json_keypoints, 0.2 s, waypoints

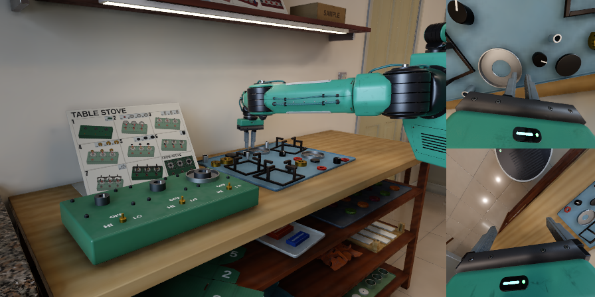R 341 -199 295, 0 0 -100, 28 96 0, 110. L 756 344 40, 0 1 -100, 2 100 1, 18. Base. Camera -522 961 381, 91 -35 -24, -36 -93 0
{"right": {"points": [341.5, -198.1, 415.2, 322.9, -260.9, 295.4, 359.6, -136.2, 294.9]}, "left": {"points": [755.9, 343.1, 160.4, 755.9, 363.2, 40.6, 755.1, 325.4, 40.2]}, "base": [0.0, 0.0, 0.000]}

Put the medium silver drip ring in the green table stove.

{"right": {"points": [341.6, -198.2, 415.1, 322.9, -260.9, 295.4, 359.7, -136.2, 294.9]}, "left": {"points": [755.2, 343.7, 160.4, 755.6, 363.9, 40.6, 754.7, 326.0, 40.2]}, "base": [0.1, 0.0, -0.001]}
